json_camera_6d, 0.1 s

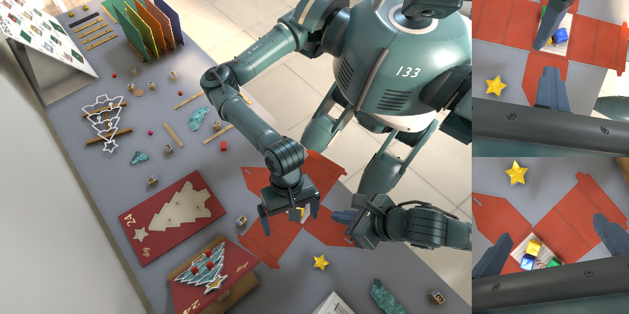R 130 153 760, 17 73 66, -94 31 -10, 109. L 237 139 742, -43 8 90, 63 -69 36, 0. Base. Camera 816, -6 -50 -86
{"right": {"position": [0.130, 0.153, 0.760], "rotation": [0.282, 0.604, -0.745, -0.945, 0.311, -0.105], "gripper": 0.109}, "left": {"position": [0.237, 0.139, 0.742], "rotation": [-0.648, -0.722, -0.244, 0.632, -0.688, 0.358], "gripper": 0.000}, "base": [0.000, 0.000, 0.000]}

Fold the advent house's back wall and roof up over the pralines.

{"right": {"position": [0.121, 0.167, 0.753], "rotation": [0.492, 0.543, -0.681, -0.844, 0.490, -0.220], "gripper": 0.110}, "left": {"position": [0.219, 0.137, 0.774], "rotation": [-0.652, -0.717, -0.246, 0.625, -0.692, 0.362], "gripper": 0.002}, "base": [0.000, 0.000, 0.000]}
